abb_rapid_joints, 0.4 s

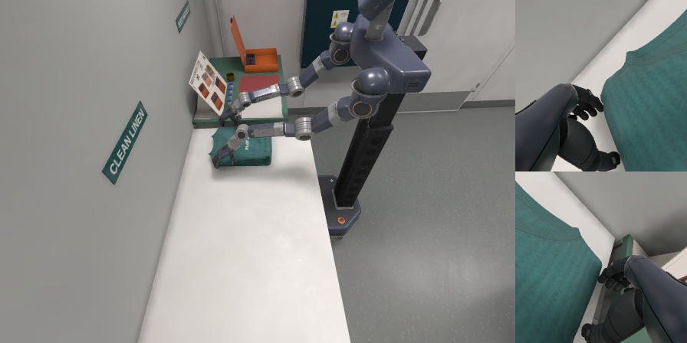R joints 9 47 -36 42 1 -50 23, 695 -202 57, 3 -18 -98, 100 -4 3, 65, tips 15 7 124, 21 87 125, 4 87 125, -13 87 121, -27 86 110. L joints -24 48 32 39 -42 -46 14, 691 127 56, 2 18 -98, -100 -7 -3, 64, tips 15 -8 125, 21 -86 126, 4 -87 126, -12 -87 122, -28 -89 109. Torso joints 674. Base. Camera 453 966 1030, 4 -62 -78, -100 -1 -5
T_ROB_R: MoveAbsJ [9.5,46.8,-35.9,42.1,1.4,-49.6,23.2], vmax, fine, tool0;
T_ROB_R: g_MoveTo 64.8;
T_ROB_R: Set_thumb [15.4,6.7,124.2];
T_ROB_R: Set_index [20.8,86.5,125.1];
T_ROB_R: Set_middle [3.9,86.6,125.3];
T_ROB_R: Set_ring [-12.7,86.8,121.4];
T_ROB_R: Set_little [-26.7,85.5,110.2];
T_ROB_L: MoveAbsJ [-23.9,48.2,31.9,38.6,-41.8,-46.0,13.5], vmax, fine, tool0;
T_ROB_L: g_MoveTo 63.9;
T_ROB_L: Set_thumb [14.6,-7.6,124.5];
T_ROB_L: Set_index [20.9,-86.1,125.6];
T_ROB_L: Set_middle [4.0,-86.8,125.5];
T_ROB_L: Set_ring [-12.3,-87.3,121.5];
T_ROB_L: Set_little [-27.7,-88.7,109.1];
Set_torso [673.6];
Set_base [0.0,0.0,0.0];

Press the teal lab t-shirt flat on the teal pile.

T_ROB_R: MoveAbsJ [7.6,47.1,-36.0,41.7,0.4,-50.1,25.3], vmax, fine, tool0;
T_ROB_R: g_MoveTo 64.4;
T_ROB_R: Set_thumb [15.3,6.2,124.2];
T_ROB_R: Set_index [20.9,86.3,125.1];
T_ROB_R: Set_middle [3.9,86.2,125.2];
T_ROB_R: Set_ring [-12.7,86.5,121.4];
T_ROB_R: Set_little [-26.9,86.8,109.4];
T_ROB_L: MoveAbsJ [-24.9,49.0,31.2,37.0,-43.4,-46.3,16.5], vmax, fine, tool0;
T_ROB_L: g_MoveTo 63.5;
T_ROB_L: Set_thumb [14.5,-7.8,124.5];
T_ROB_L: Set_index [20.9,-86.6,125.6];
T_ROB_L: Set_middle [4.0,-86.6,125.5];
T_ROB_L: Set_ring [-12.4,-87.9,121.5];
T_ROB_L: Set_little [-27.8,-89.0,108.9];
Set_base [0.1,0.0,0.0];
